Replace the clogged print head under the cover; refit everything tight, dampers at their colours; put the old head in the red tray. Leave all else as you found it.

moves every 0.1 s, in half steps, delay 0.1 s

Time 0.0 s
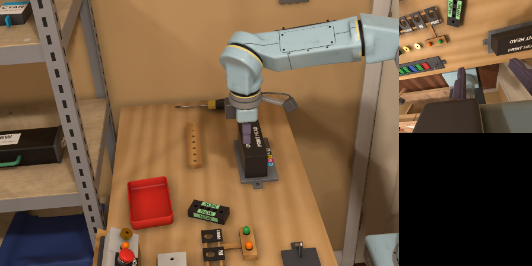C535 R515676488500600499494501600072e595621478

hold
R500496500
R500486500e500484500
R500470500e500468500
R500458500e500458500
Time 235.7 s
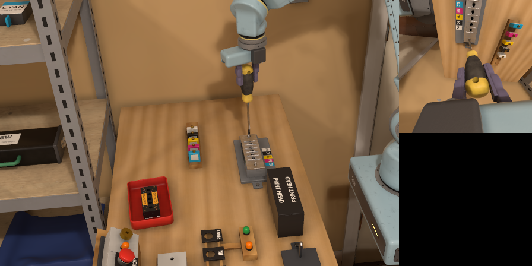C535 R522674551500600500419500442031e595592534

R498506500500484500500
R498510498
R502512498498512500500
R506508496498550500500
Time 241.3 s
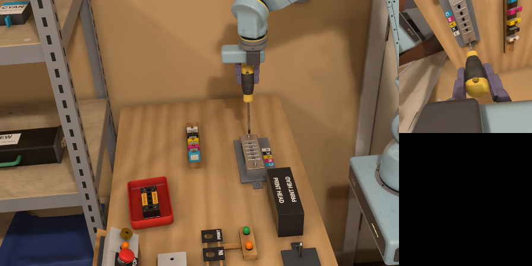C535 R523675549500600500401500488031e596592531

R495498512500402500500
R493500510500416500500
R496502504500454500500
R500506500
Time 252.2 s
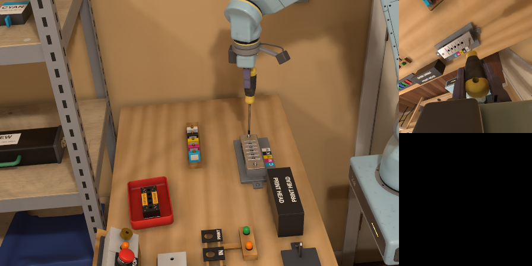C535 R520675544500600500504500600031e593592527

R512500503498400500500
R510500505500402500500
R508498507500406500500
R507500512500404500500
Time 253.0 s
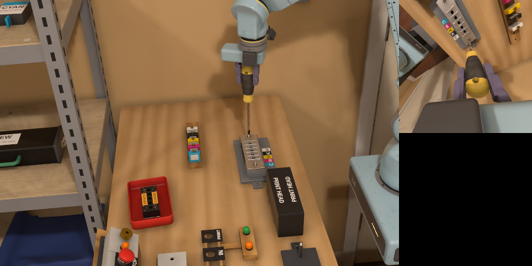C535 R523675548500600500401500515031e595591529

R495500512500400500500
R493498512500400500500
R495500508500420500500e497504518
R498502504500458500500
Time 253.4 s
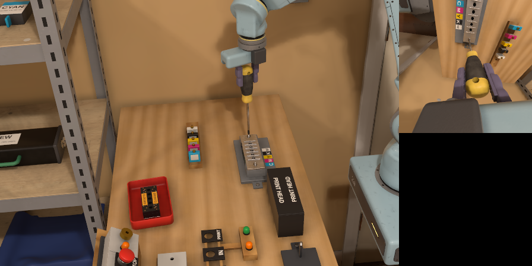C535 R522675551500600500416500445031e595592532

R500506502
R500512498
R502514498500518500500
R504506494500558500500
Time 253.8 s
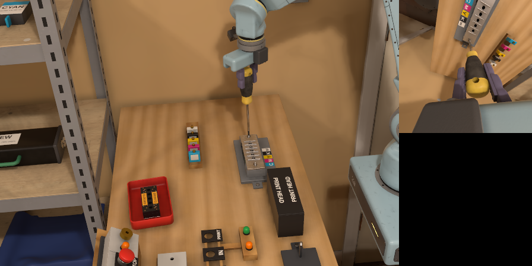C535 R522677551500600500422500437031e594592533

R505504490500588500500
R505504488500598500500
R503504488498600500500
R501504486498602500500
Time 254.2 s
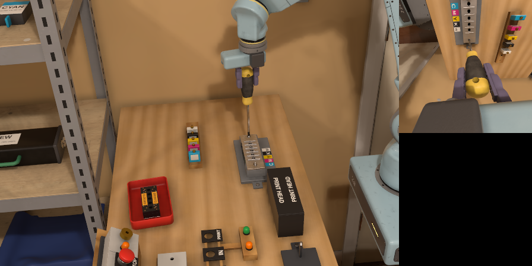C535 R523677549500600500400500505031e595592530

R497504486500600498500
R495504486500602500500
R493504488498600500500
R493504490498600500500
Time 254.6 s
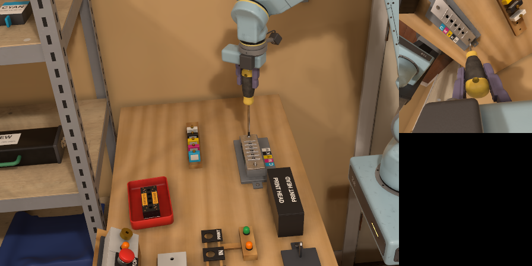C535 R523677546500600501424499565031e594592528

R491504491498600500500
R490504493498602500500
R488504495498600500500
R486504497498600498500
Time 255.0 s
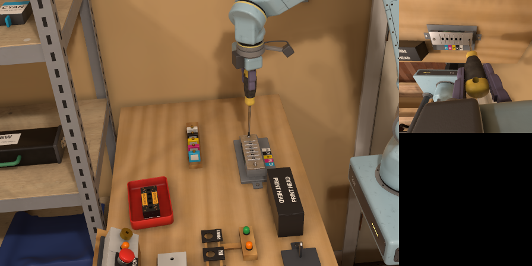C535 R521677545500600501488499599031e592592527

R486504499498600500500
R488504503498604500500
R488504505498604500500
R488504507498606500500
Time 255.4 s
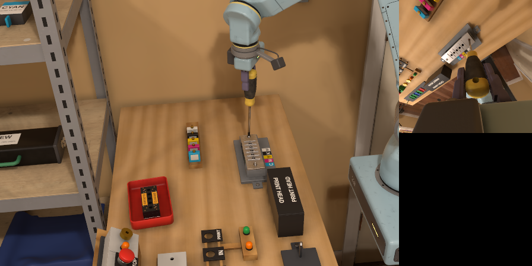C535 R518677545500600501559500581031e589593526

R493504508498606500500
R495504510498608502500
R497504512498608500500
R497504512498612500500
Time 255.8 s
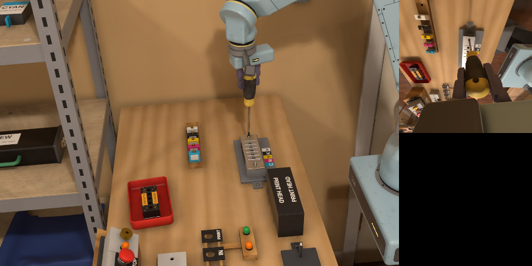C535 R516677547500600500599500515031e587593525

R501504512500610500500e494502500
R505504512500610500500
R507504512498606502500
R504504508500568500500
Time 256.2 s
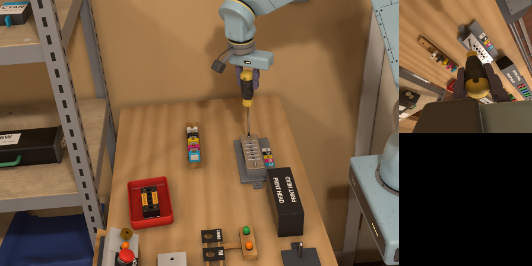C535 R516677550500600500579500438031e586593524

R502504502500528500500
hold
hold
R500496500
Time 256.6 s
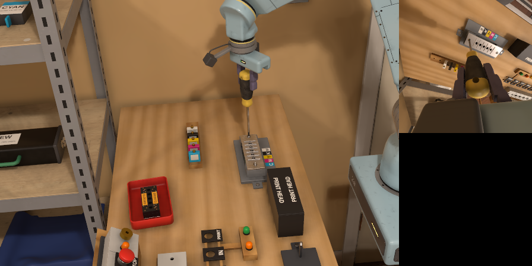C535 R517677551500600500564500423031e586593524

R500488500500494500500
R498488494498456500500
R493494490498414500500
R493500488500394498500
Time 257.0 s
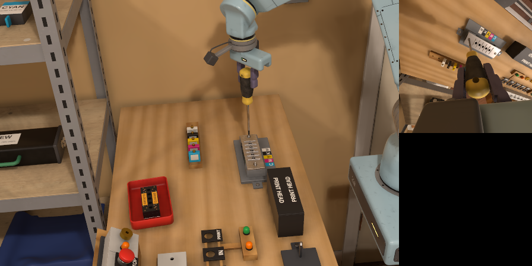C535 R517675550500600499580500440031e587593524

R497500488500394498500
R499500486500392500500
R503498486500394500500
R507498488500392500500
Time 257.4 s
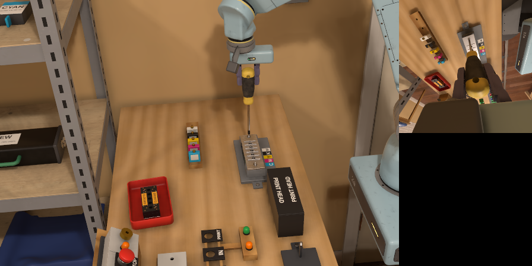C535 R516675547500600500599500516031e588593525

R507500490500396500500
R509500491500396500500
R509498491500398498500
R512500495500398498500
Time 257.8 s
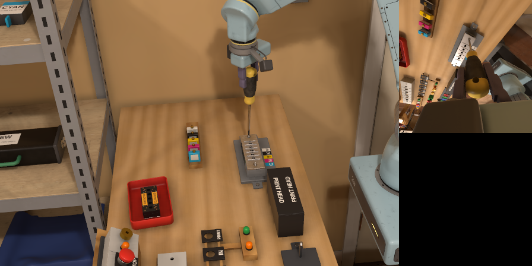C535 R518675545500600500558500582031e590592526

R512500497500400500500
R514500501500400500500
R514498503500402500500
R512500503500404500500
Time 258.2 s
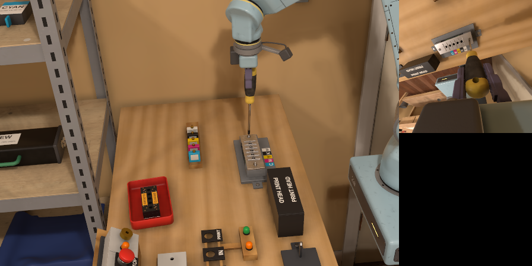C535 R521675545500600500485500599031e593592527

R510500505500404500500
R509500509500402498500
R507498510500404498500
R505498512498402500500
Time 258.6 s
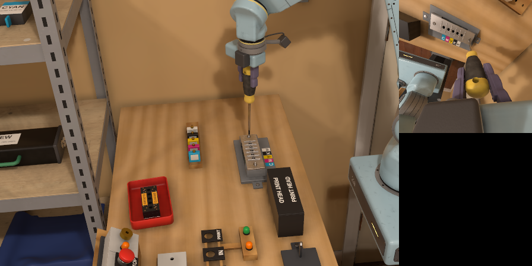C535 R523675546500600500424500565031e595591528

R503500512498400500500
R501500514500402500500
R499500512500402500500
R497500512500400500500
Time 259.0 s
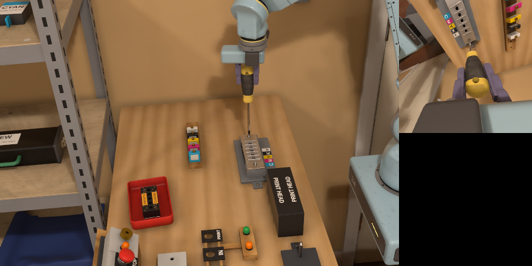C535 R523675549500600500400500496031e595591530

R495500512500402500500
R495500508500420500500
R498502504500458500500
R500506500
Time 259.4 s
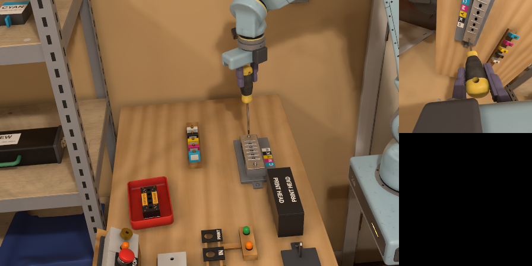C535 R522675551500600500423500436031e594592532

R500512500
R500512498500520500500
R504506494500558500500
R507504490500588500500
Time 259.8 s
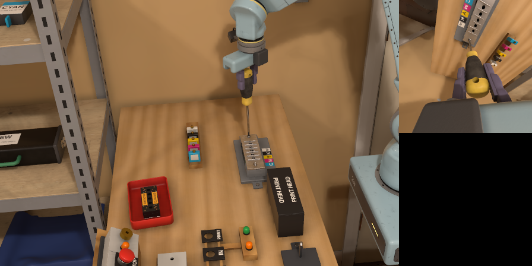C535 R522677551500600500416500445031e594592531

R505504488500598500500
R503504488500600500500
R501504486500600500500
R499504488500596500500
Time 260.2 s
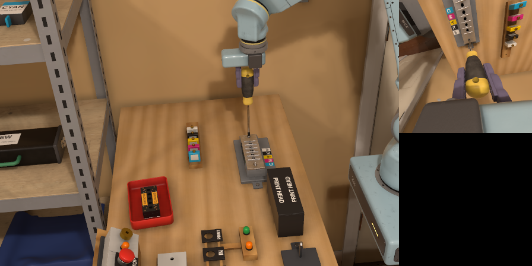C535 R523677548500600500401500514031e594591529

R495504488500598500500
R493504488498598498500
R491504489498600498500
R491504491500600500500
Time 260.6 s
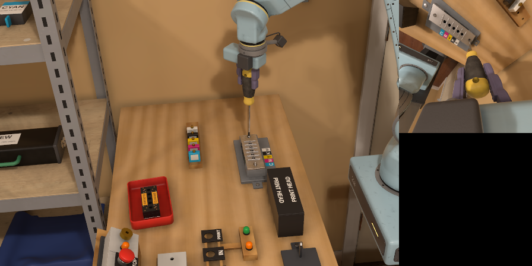C535 R522677546500600500436500576031e593592527

R490504493500602500500e490504503
R488504497498600500500
R488504499498602500500
R488504499500602500500
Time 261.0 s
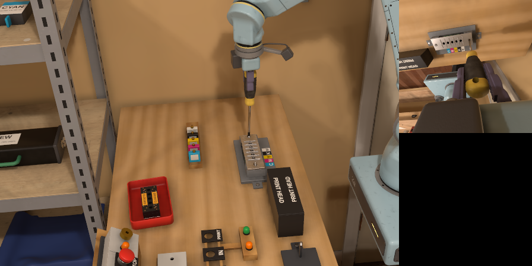C535 R520677545500600500504500600031e591592527

R488504501500604500500
R488504505498606500500
R489504509498606500500
R491504509498606500500
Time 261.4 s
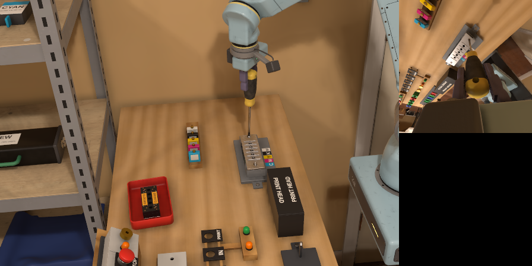C535 R517677546500600501573499569031e588593526

R495504510500608500500
R497504512500612502500
R499504514500616502500
R501506514498610500500
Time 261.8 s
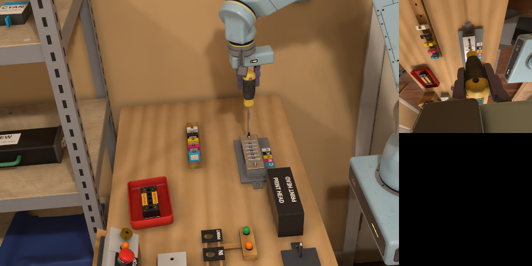C535 R516677548500600501600500497031e586594524

R501506510498574500500
R500506504500532500500
hold
hold
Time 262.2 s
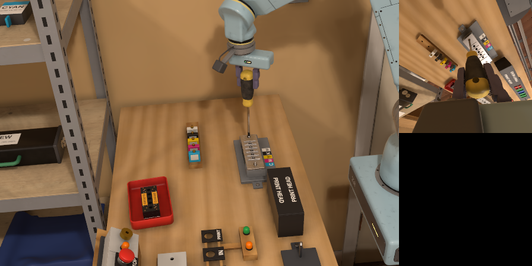C535 R516677550500600500591500458031e586594524

R502504502500534500500
R504504506500560500500
R506504506500570500500
R506504508500568500500
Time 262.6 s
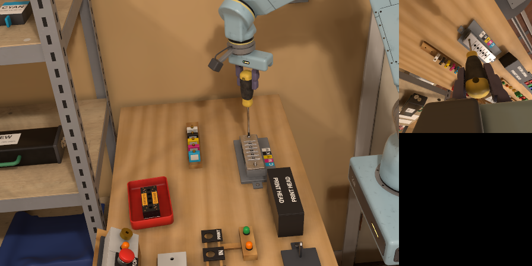C535 R516677550500600500577500437031e586594523

R504506504500546500500
hold
hold
hold
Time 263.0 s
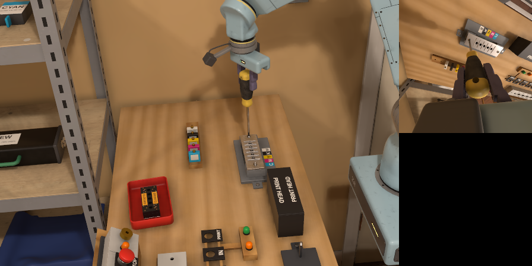C535 R517677551500600500561500421031e586594523

R498502498500486500500
R498496496500466500500
R498480496500470500500
R498464498500482500500
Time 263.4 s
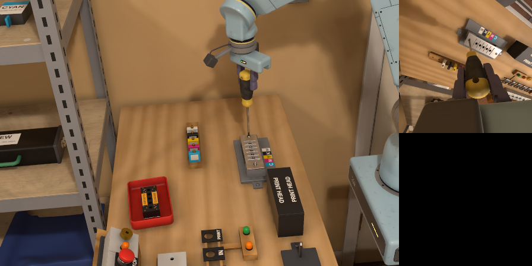C535 R517676550500600500572500431031e587593523

R497472490500454500500
R497490478500414498500
R498498468500396498500
R500498464500394500500
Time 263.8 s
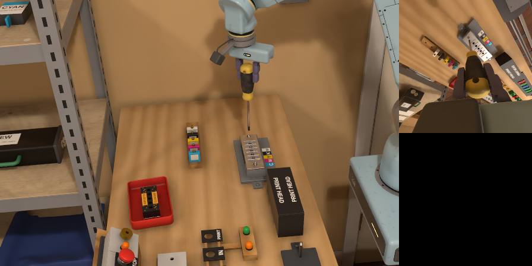C535 R516672546500600500598500479031e589593523

R504496462498394500500
R505496458498392498500
R507496457500392498500
R511496457500392500500
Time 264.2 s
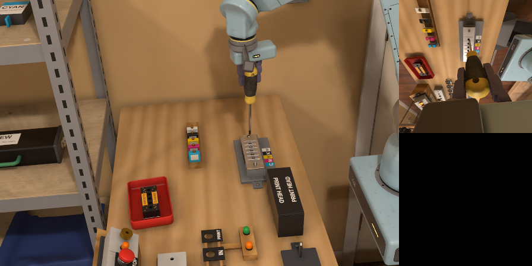C535 R517671538500600500588500548031e592592522

R515496459500392500500
R516498461500394500500
R516498463500392500500
R514496467500394500500
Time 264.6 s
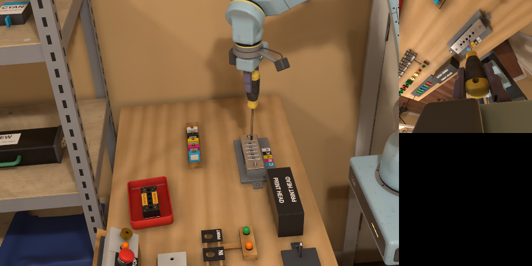C535 R520670530500600500526500597031e596591521

R514496469500392498500
R514496471500392498500
R515496477498394500500
R513496483498396500500
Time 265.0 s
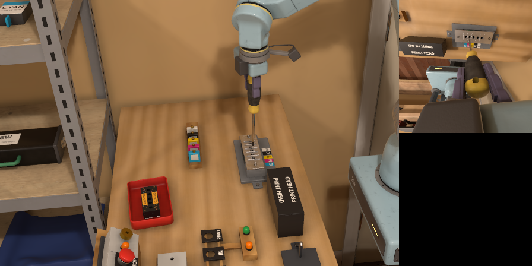C535 R524670523500600500440500580031e599590520

R509498487500398500500
R505498490500396500500
R503498492500400500500
R502498496500400500500
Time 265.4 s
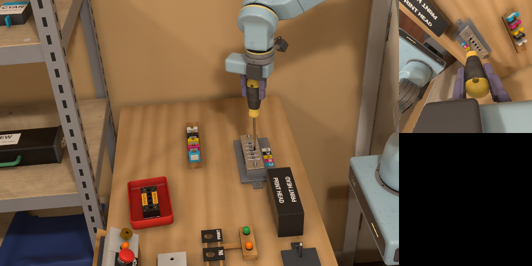C535 R525669520500600500403500524031e601590520

R498498498500402500500
R496498500500402500500
R494498502500404500500
R492498502500404498500
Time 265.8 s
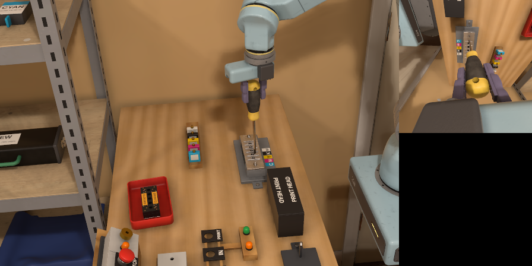C535 R524669520500600500417500445031e601590520

R490500505500414498500
R494500502498450500500
hold
R500500500500498500500
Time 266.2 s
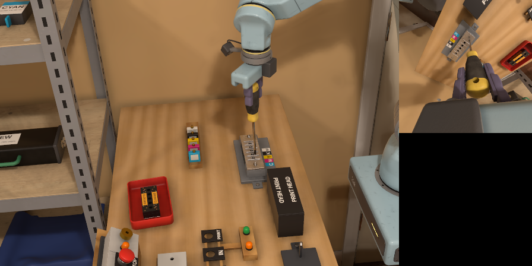C535 R523669521500600500445500416031e599590521

hold
hold
hold
hold
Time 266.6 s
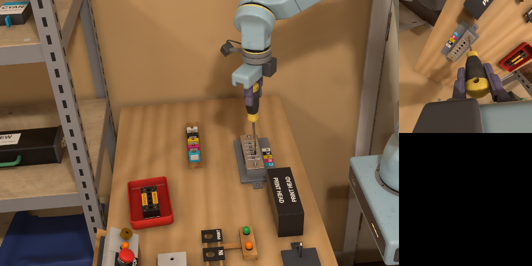C535 R523669521500600500445500416031e599590521

R500516502
R502532504
R502530504
R500518500
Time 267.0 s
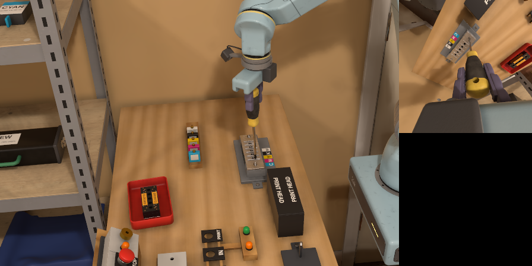C535 R523674521500600500445500416031e598590521

R500516500
R500518500500506500500
R506512498500540500500
R510510493502578500500
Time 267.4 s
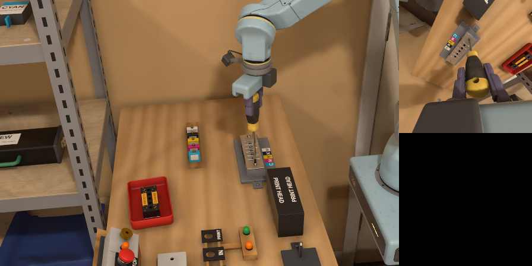C535 R524676521500600499435499424031e597590521

R509510489502596498500
R507510490502598498500
R505510490500596498500
R505510488500596500500
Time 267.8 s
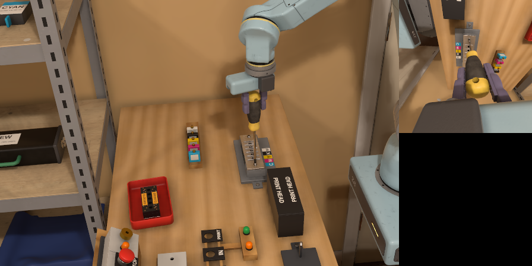C535 R525676519500600499401499484031e598590520

R503510486500596498500
R499508486500594498500
R495508486500596498500
R495508488500596498500
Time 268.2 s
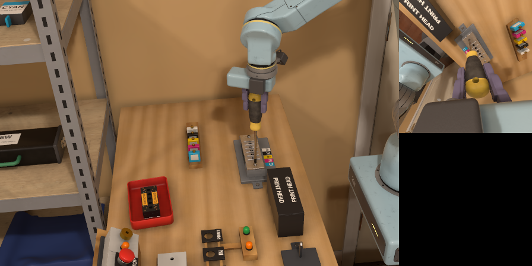C535 R525676516499600500415499553031e598590519

R493508490498596498500
R491508491498596498500
R489506491500598498500
R488506493500600500500
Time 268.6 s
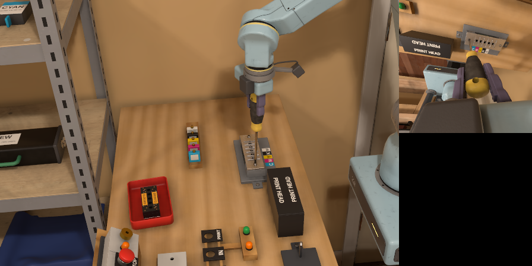C535 R523676514500600501471499596031e596590518

R488506497498600500500
R486506499498600500500
R486506501498600500500
R486506505498602500500
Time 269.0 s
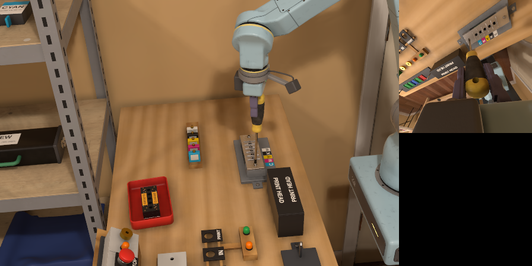C535 R521676514500600501544499590031e594591517

R488506507498604500500e486502503
R489506509500604500500e488502505
R491506511500604502500
R493506512500604502500
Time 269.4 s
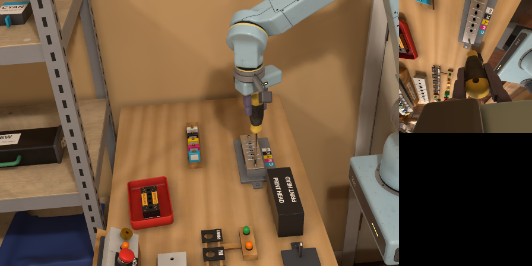C535 R518676516500600500594499533031e592592517

R495504514500606502500
R499504514500604502500
R501504514500602502500
R503504510500572502500
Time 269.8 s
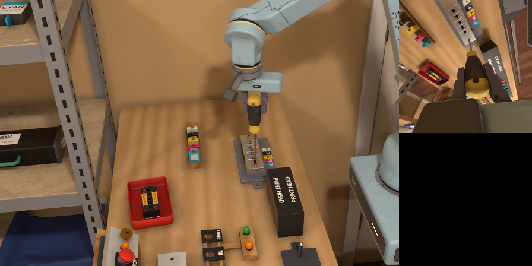C535 R518676519501600500590499457031e591592516

R500504504500532502500
hold
hold
R498496500
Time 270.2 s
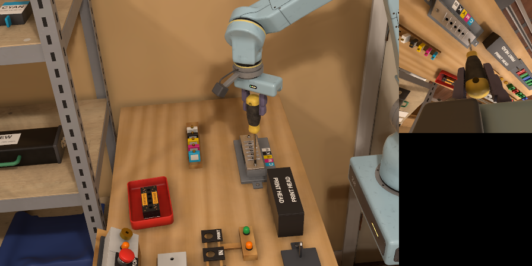C535 R518676519500600500584499445031e592592516

R498488498500492500500
R498488494500456500500
R497494488500418500500
R499498486500400500500
